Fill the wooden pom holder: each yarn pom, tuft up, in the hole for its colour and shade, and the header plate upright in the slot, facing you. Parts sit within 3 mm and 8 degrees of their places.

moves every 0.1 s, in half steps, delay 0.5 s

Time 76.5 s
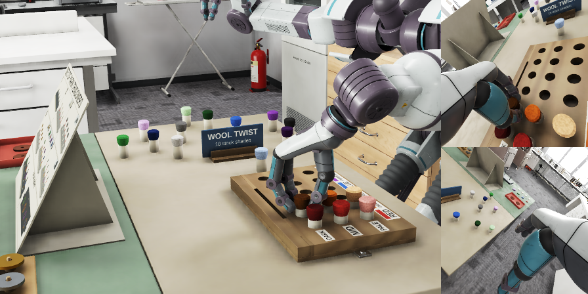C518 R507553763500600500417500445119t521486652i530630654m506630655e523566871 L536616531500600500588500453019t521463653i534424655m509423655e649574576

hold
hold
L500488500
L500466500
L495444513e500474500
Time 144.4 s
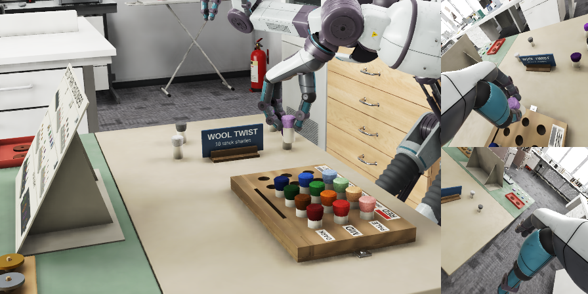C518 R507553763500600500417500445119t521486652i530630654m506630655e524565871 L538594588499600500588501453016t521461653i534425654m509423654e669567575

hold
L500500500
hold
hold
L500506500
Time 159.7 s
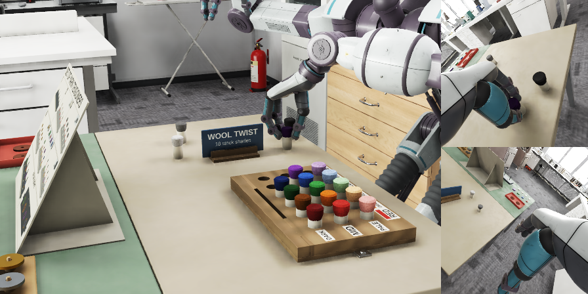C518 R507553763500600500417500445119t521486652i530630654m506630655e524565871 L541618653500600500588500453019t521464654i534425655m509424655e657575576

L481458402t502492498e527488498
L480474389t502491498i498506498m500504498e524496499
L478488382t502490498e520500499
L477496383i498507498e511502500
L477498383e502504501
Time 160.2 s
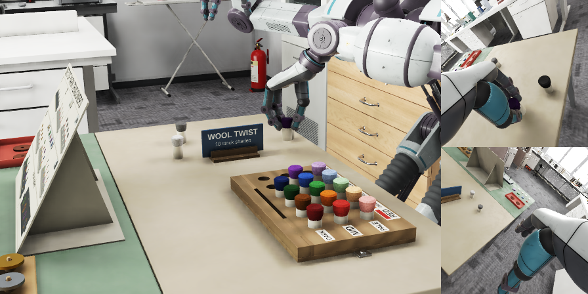C518 R507553763500600500417500445119t521486652i530630654m506630655e524565871 L540610650500600500588500453017t521463653i534427655m509425655e658571576

L479500384e500504500
L479502384e494504500
L477502383e489502500
L477500383
L477500385
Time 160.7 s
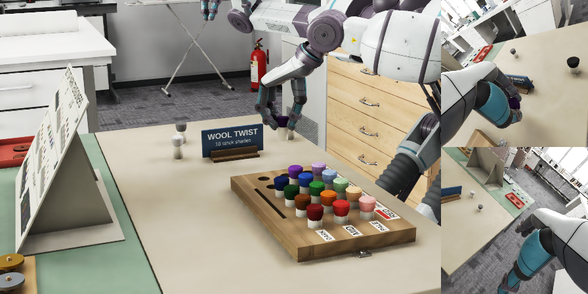C518 R507553763500600500417500445119t521486652i530630654m506630655e524565871 L535603622500600501588501453016t521462653i534427655m509426654e664570575

L480504389
L480508398
L485518423e478500502
L490522449
L494514476
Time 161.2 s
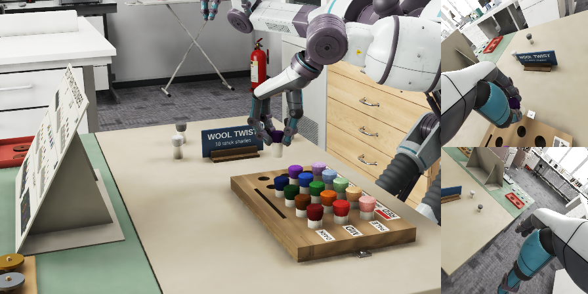C518 R507552763500600500417500445119t521486652i530630654m506630655e524565871 L529603592500600501588501453016t521462653i534427655m509426654e661571575

hold
hold
hold
L501508503
L501514503
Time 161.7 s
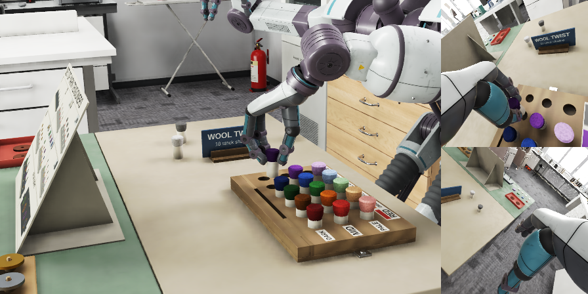C518 R507553763500600500417500445119t521486652i530630654m506630655e524565871 L525606569500600501588501453016t521462653i534427655m509426654e654572576

L499520502
L500520500
L500522500
L500524500t502492498i499506498m500502499
L500526500t501497500i500502500m500501500
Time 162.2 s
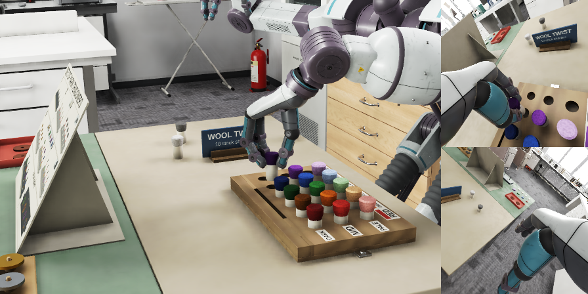C518 R507553763500600500417500445119t521486652i530630654m506630655e524565871 L525607569500600500588500453016t521462653i534427655m509426654e654572576

L500526500t500501500i500499500m500499500
L500516500
Lt500501500i500499500m500499500
Li500499500m500499500
Lt500503500i500496500m500496500
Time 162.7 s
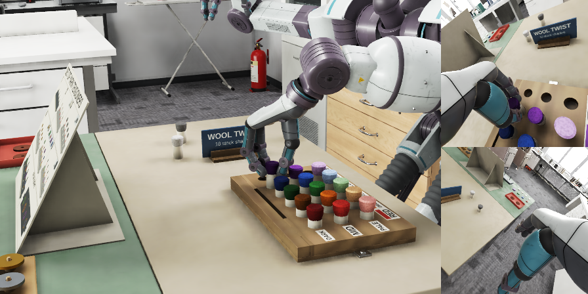C518 R507553763500600500417500445119t521486652i530630654m506630655e524565871 L525613569500600500588500453016t521462653i534427655m509426654e655575576

Lt500506499i499492499m500492500
Lt500508499i500488499m500490500
Lm500492500
Lm500495500
Lt501500500
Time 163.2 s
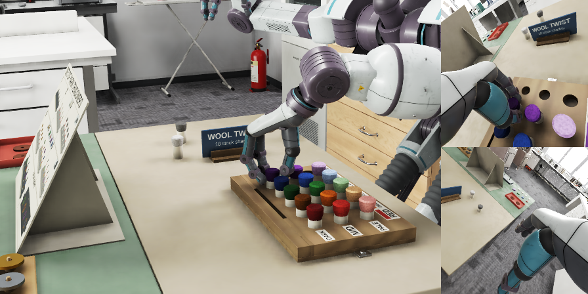C518 R507553763500600500417500445119t521486652i530630654m506630655e524565871 L525616569500600500588500453019t521464654i534425656m509424654e655576576

hold
L500486500
L500462500
L486450518e489474500
L467454545
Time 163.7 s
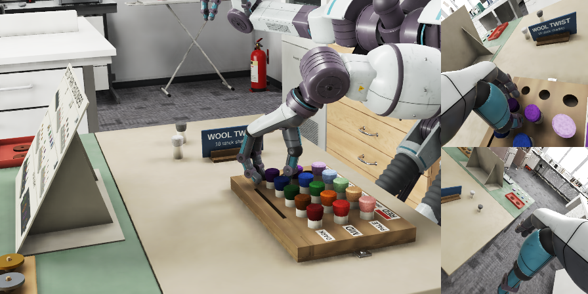C518 R507553763500600500417500445119t521486652i530630654m506630655e524565871 L525616569500600500588500453039t521472653i534412655m509413654e655576576

L449468570
L440480581500502500500
L436492586500504500500e441494509
L435496588500504500500e440492511
L435498588500504500500e437496514
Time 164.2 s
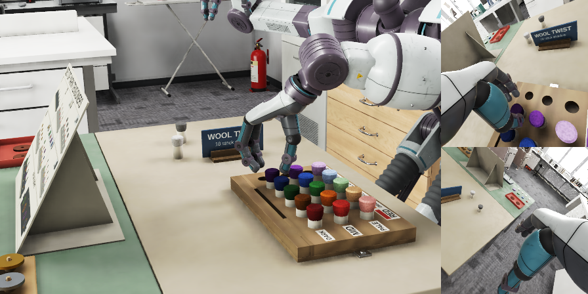C518 R507552763500600500417500445119t521486652i530630654m506630655e524565871 L523609571500600500588501453039t521472653i534412655m509412654e654574576

L434500590499506502500e436498515
L435500588e435498517
L435500588502504501500e432496520
L435500588502504501500e433496523
L435500588500506500500e431496527
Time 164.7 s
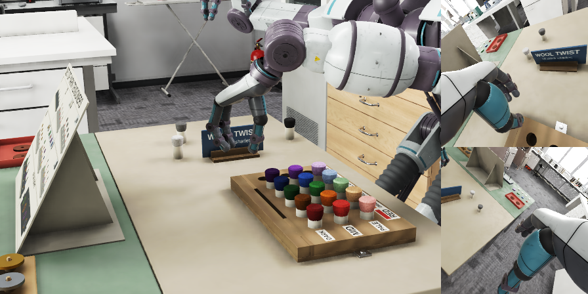C518 R507553763500600500417500445119t521486652i530630654m506630655e524565871 L508605592500600500587500451039t521472653i534412655m509412654e641571578

L435500588499506502500e428496529
L435500588e429496532
L438502585499504502500e430496535
L442502580e437500535
L452508567e447500531
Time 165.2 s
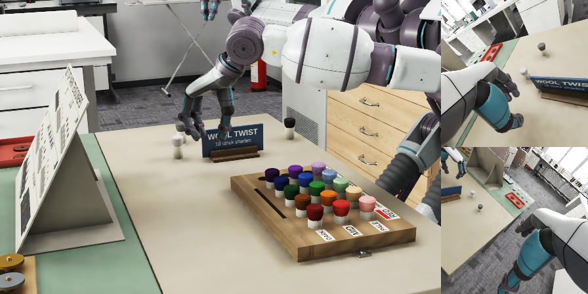C518 R507553763500600500417500445119t521486652i530630654m506630655e524565871 L491605615500600501585500447039t521472653i534412655m509412654e623570583

L464514548e461504523
L479514526e478502513
hold
L499500502
hold
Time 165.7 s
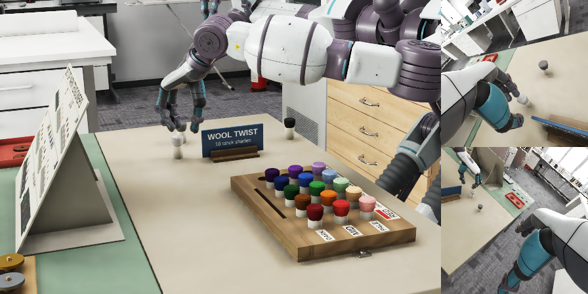C518 R507553763500600500417500445119t521486652i530630654m506630655e524565871 L474606639500600500583500444039t521472653i534412655m509412654e602569593

hold
hold
L500512500
L502526501
L502538501
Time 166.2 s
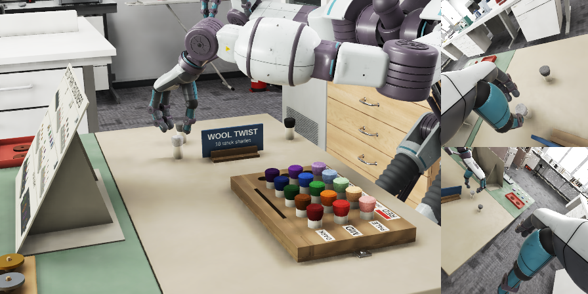C518 R507552763500600500417500445119t521486652i530630654m506630655e524565871 L471608642500600500583500444039t521472653i534412655m509412654e599569595

L500540500t500499500i500502500m500501500
L500534500t500496500i500505500m500504500
L500528500
L500514500i500505500m500504500
Lt500497500i500505500m500504500
Li500505500m500504500
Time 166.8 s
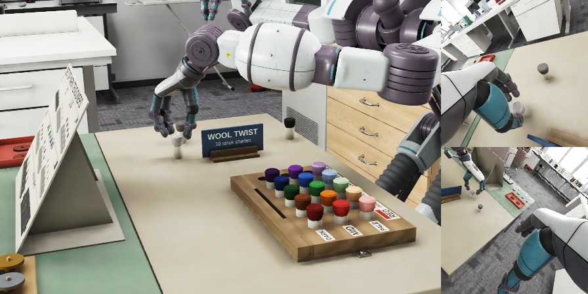C518 R507553763500600500417500445119t521486652i530630654m506630655e524565871 L471612642500600500583500444039t521472653i534412655m509412654e600572594

Lt500497500i500505500m500504500
Lt500497500i500505500m500504500
Lt500497500i500505500m500504500
Lt500497500i500505500m500504500
L500496500t500496500i500506500m500505500
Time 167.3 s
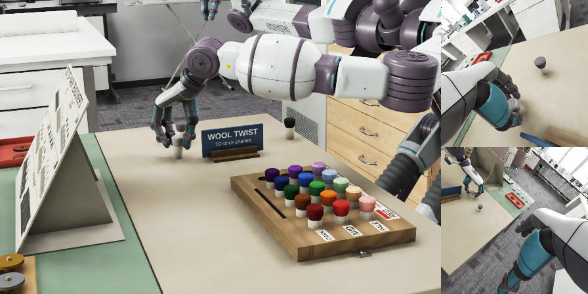C518 R507553763500600500417500445119t521486652i530630654m506630655e524565871 L471618642500600500583500444029t522468653i534419655m509417654e600575594

L501476498t500501500i500501500m500505500
L501450498t500497499i499502499m500500499e500472500
L509420495t500493498i499503498m500501498e503456497
L520404488t501490498e512450492
L542410471t501493499e532458480
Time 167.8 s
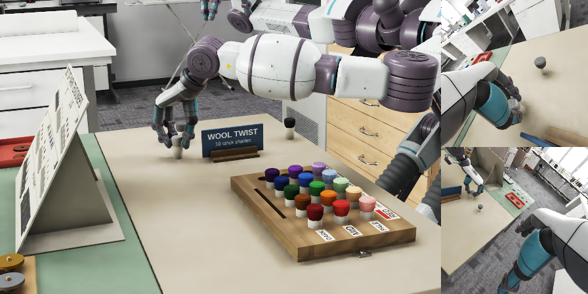C518 R507553763500600500417500445119t521486652i530630654m506630655e524565871 L471618642500600500583500444019t522464653i534426655m509423654e600575594

L561428455m500502500e553470469
L579458441501498498500t501494499i499505499m500503499e574486460
L590482435t501492498m500504499e591500456
L594496432503496499500e594506458
L594500432501496498500t501491498i499506499m500505499e599508462
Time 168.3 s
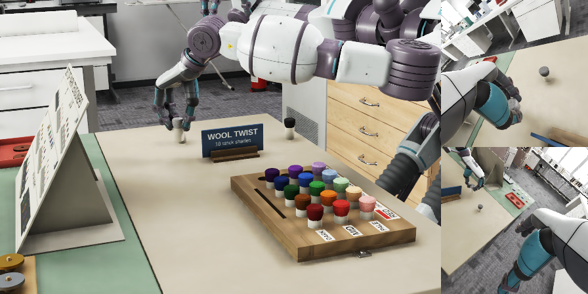C518 R507553763500600500417500445119t521486652i530630654m506630655e524565871 L474601640499600500583501444017t521463653i534427654m509424654e603565592

L594502432501494498500i499506498e597508467
L595502434501494498500e602506472
L596502433501494498500e602506476
L594502432501496498500e598506481
L594504432501496498500e598506485
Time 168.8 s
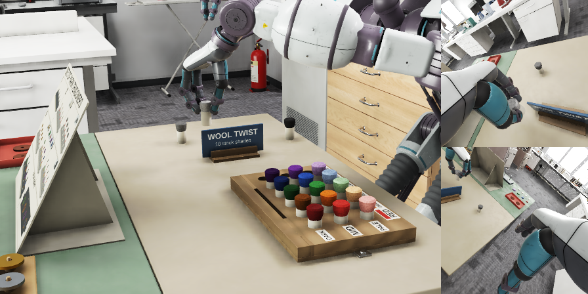C518 R507553763500600500417500445119t521486652i530630654m506630655e524565871 L493593627499600500584501446017t522463653i534427655m509424654e620564584

L594506432501496498500e601506490
L593510434501496498500e601508495
L590518435501496498500e595510499
L581538442e585516502
L567550449e569518504
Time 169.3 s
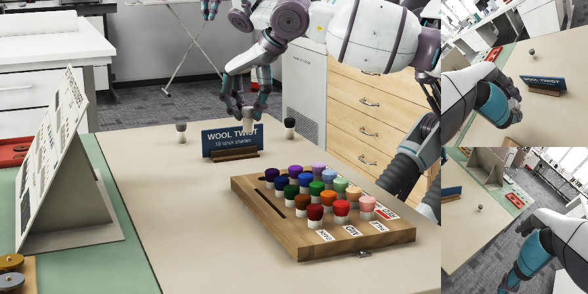C518 R507553763500600500417500445119t521486652i530630654m506630655e524565871 L517593609499600500587501450016t522463653i534428655m509425654e647566577

L542556469e548518504
L519550486e523512503
L505532498
hold
hold
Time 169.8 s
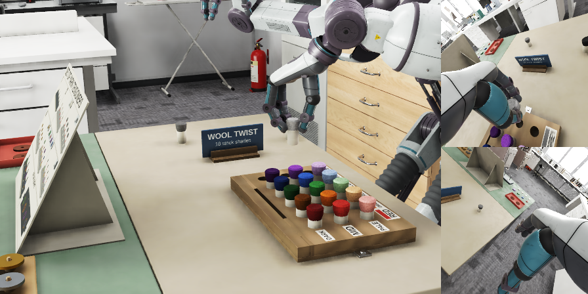C518 R507553763500600500417500445119t521486652i530630654m506630655e524565871 L542599592499600500588501453016t522463653i534428655m509425654e675570576

hold
L498506499
L498514499
L498520499
L500520500
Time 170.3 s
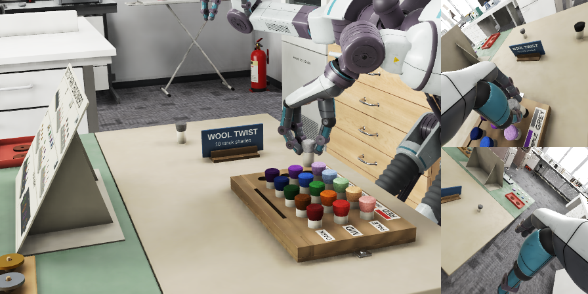C518 R507553763500600500417500445119t521486652i530630654m506630655e524565871 L546607589500600501588500453016t522463653i534428655m509425654e679571576

L500522500
L500524500t501493498i499503499m499503498
L500526500t500498500i500501500m500501500
L500524500t500501500i500499500m500499500
L500516500
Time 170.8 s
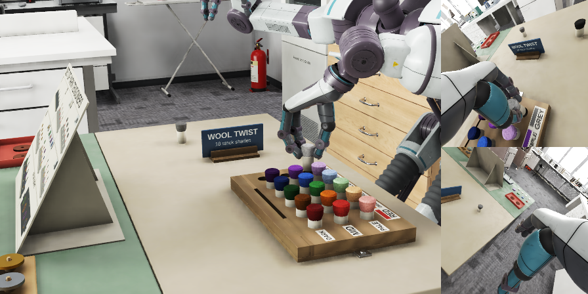C518 R507553763500600500417500445119t521486652i530630654m506630655e524565871 L546610589500600501588500453016t522463653i534428655m509425654e678572576

Lt500501500i500499500m500499500
Li500499500m500499500
Lt500503500i500497500m500497500
Lt500506500i500491500m500492500
Lt500509500i500487500m500490500
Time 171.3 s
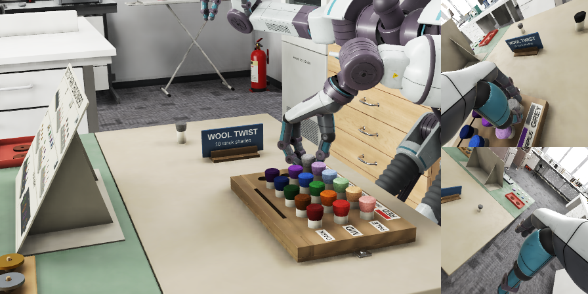C518 R507553763500600500417500445119t521486652i530630654m506630655e524565871 L546616589500600501588500453019t521465653i534427655m509424655e679574576

Lt500506500m500491500
Lt500502500i499494500
Lt500499500m500498500
hold
L500488500
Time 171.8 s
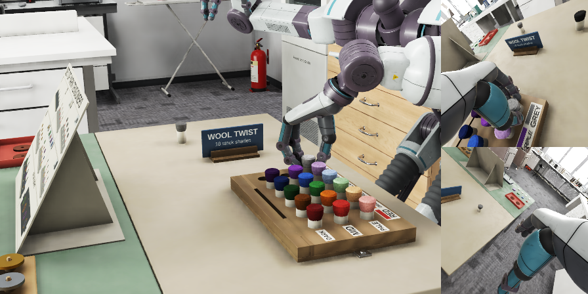C518 R507553763500600500417500445119t521486652i530630654m506630655e524565871 L546616589500600501588500453028t521469653i534421655m509419655e679574576

L500464500
L489442513
L471432534e469476496
L452442556e444476495
L437460572e435482496
L426480583e423492498
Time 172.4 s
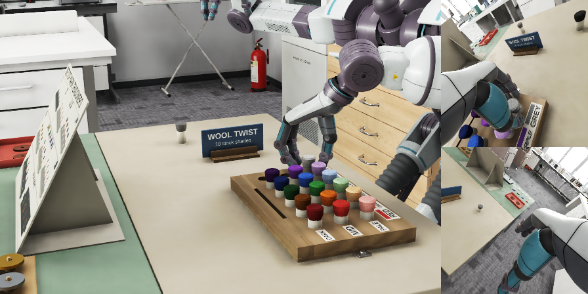C518 R507553763500600500417500445119t521486652i530630654m506630655e524565871 L546616589500600501588500453039t521472653i533413655m509412655e679574576

L425488586e416492501
L427496587e417496504
L427500587e418496506
L425500586e412494510
L425500586e413494513
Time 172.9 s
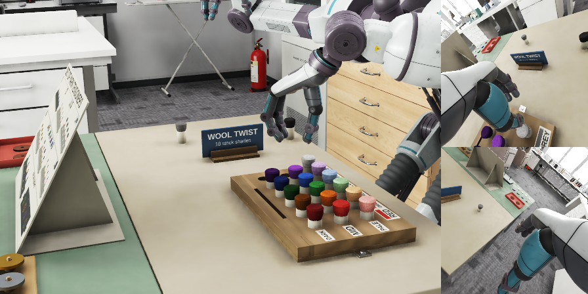C518 R507553763500600500417500445119t521486652i530630654m506630655e524565871 L537602599500600501588500453039t521472653i533413655m509412655e669570576

L425500586e409494518
L427500585e412494521
L427498585e412492525
L427498585e411492529
Re502500501 L427500587e409492535
